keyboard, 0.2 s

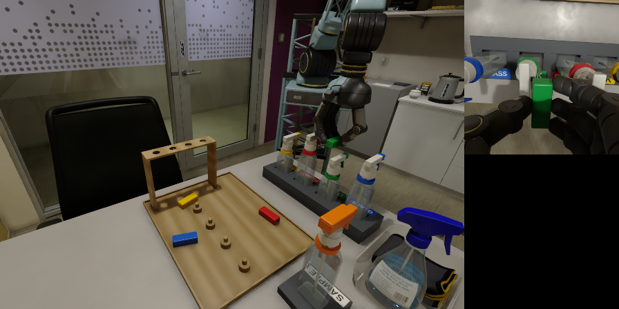R 317 277 648, 0 100 0, -56 0 83, 19, tips 0 -22 175, 30 20 178, 0 20 178, -30 20 178. Base. Camera 508, 1 47 88, 100 -2 0

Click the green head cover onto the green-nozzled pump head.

> a5 f13 s26 k5 q1 l5 x14
